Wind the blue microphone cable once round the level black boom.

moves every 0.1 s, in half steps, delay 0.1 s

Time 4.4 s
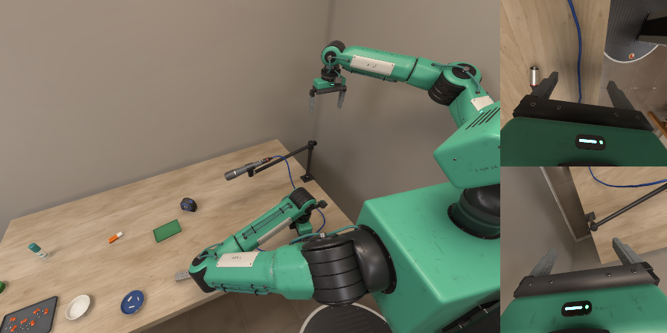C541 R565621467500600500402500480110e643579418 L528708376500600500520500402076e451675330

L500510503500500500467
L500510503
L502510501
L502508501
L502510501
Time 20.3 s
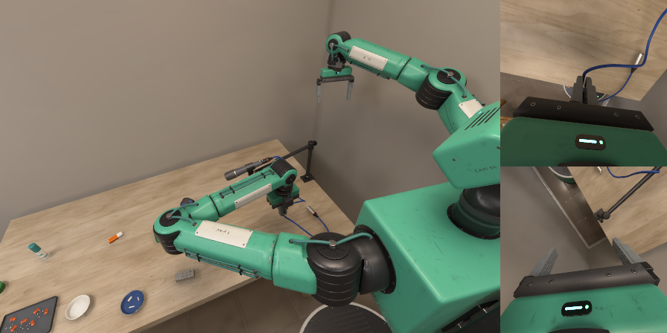C541 R576617479503599486400504503110e635583418 L509690388500600500590500544005e434633331

L435588483
L442590491
L454584495
L466574499
L479552502
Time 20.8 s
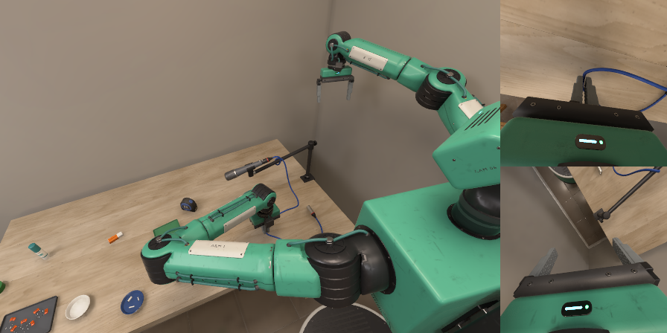C541 R576617479503599486400504503110e635583418 L493714385500600500590500544005e432637319

L489532502
L496512499
hold
hold
hold
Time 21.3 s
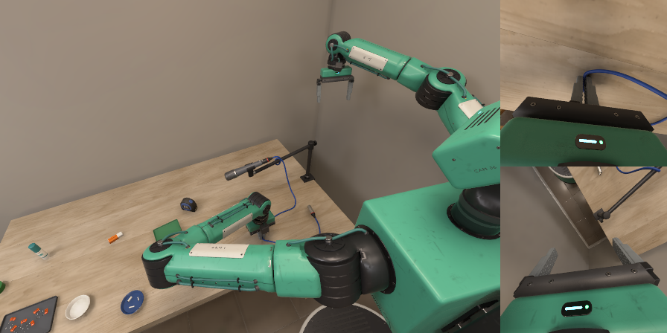C541 R576617479503599486400504503110e635583418 L491720385500600500590500544005e432638319

L503498500
hold
L503498500
L504498501
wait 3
L501496498500500500530
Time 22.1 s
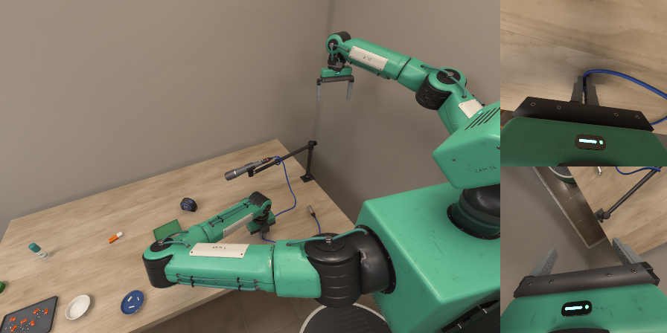C541 R576617479503599486400504503110e635583418 L491720386500600500590500544005e432638319

hold
hold
hold
hold
L501490498
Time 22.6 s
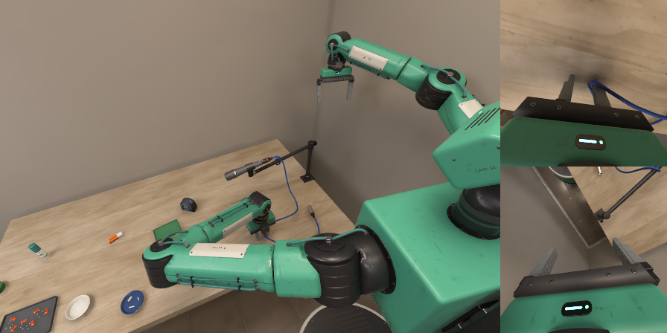C541 R576617479503599486400504503110e635583418 L491720386500600500590500544035e432638319

L503478500
L504458498e497482500
L505440496e496474499
L506424489
L507414480
